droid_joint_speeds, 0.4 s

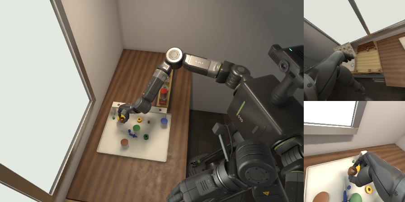R joints 94 44 -118 85 49 -67 134, 602 -340 134, 32 13 -94, 38 -92 0, 14, tips 16 27 124, 16 67 125, 6 45 62, -10 42 57, -22 42 51. L joints 110 39 -55 87 74 -113 40, 480 235 560, 0 0 -100, -100 0 0, 96, tips 15 12 123, 21 -106 124, 4 -106 125, -13 -107 122, -28 -104 102. Torso joints 352. Base. Camera 618 339 1154, -17 -59 -79, -96 28 0

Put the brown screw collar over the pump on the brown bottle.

[0.15, 0.54, -0.07, 0.58, -0.08, -0.38, 0.33, 1.00, 0.000, 0.000, 0.000, 0.000, 0.000, 0.000, 0.000, 0.000, 0.000, 0.000, 0.000, 0.000, 0.000, 0.000, 0.000, -0.01, 0.00, 0.00, 0.01, 0.00, 0.01, 0.00, 0.00, 0.000, 0.000, 0.000, 0.000, 0.000, 0.000, 0.000, 0.000, 0.000, 0.000, 0.000, 0.000, 0.000, 0.000, 0.000, 0.003, 0.000, 0.000, 0.000]
